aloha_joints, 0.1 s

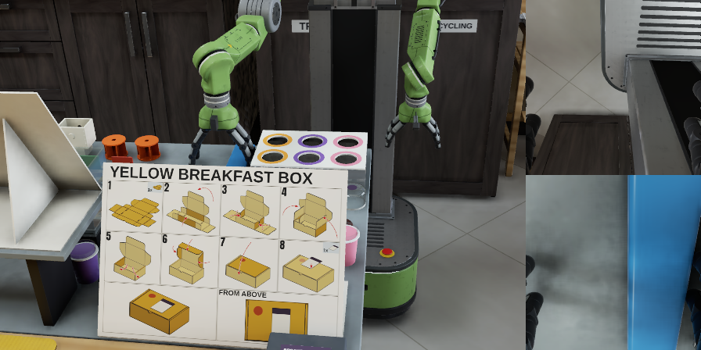R joints 10 10 30 52 143 113 43, 545 -283 801, -1 0 -100, 1 100 0, 126, tips 18 -73 147, 18 73 147, -18 73 147, -18 -73 147. L joints -8 -45 13 90 157 86 -108, 77 189 630, -25 0 -97, 0 -100 0, 126, tips 18 74 147, 18 -74 147, -18 -74 147, -18 74 147. Torso joints 760. Base. Camera 1994 108 1604, -85 -17 -50, -17 98 -5
[-0.139, -0.790, 0.224, 1.575, 2.743, 1.497, -1.880, 1.00, 0.018, 0.074, 0.147, 0.018, -0.074, 0.147, -0.018, -0.074, 0.147, -0.018, 0.074, 0.147, 0.183, 0.182, 0.523, 0.909, 2.490, 1.981, 0.748, 1.00, 0.018, -0.073, 0.147, 0.018, 0.073, 0.147, -0.018, 0.073, 0.147, -0.018, -0.073, 0.147, 0.760, 0.000, 0.000, 0.000]

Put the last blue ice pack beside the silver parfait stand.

[-0.139, -0.790, 0.224, 1.575, 2.743, 1.498, -1.879, 1.00, 0.018, 0.074, 0.147, 0.018, -0.074, 0.147, -0.018, -0.074, 0.147, -0.018, 0.074, 0.147, 0.203, 0.191, 0.509, 0.901, 2.502, 1.958, 0.740, 1.00, 0.018, -0.072, 0.147, 0.018, 0.073, 0.146, -0.018, 0.073, 0.146, -0.018, -0.073, 0.146, 0.760, 0.000, 0.000, 0.000]
